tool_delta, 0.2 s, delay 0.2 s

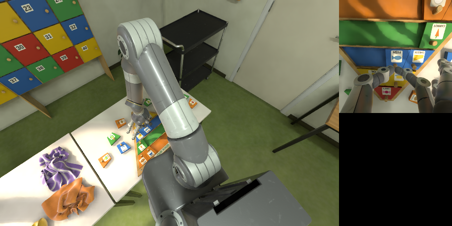R -175 880 450, 2 100 2, -73 3 -68, 0, tips 0 -14 174, 30 111 167, 0 8 175, -30 111 167. Base. Camera 945, 0 85 53, 100 0 0

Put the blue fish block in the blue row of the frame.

R484498478497515498529t500487502i500513490m500517503r500513490 B500500500
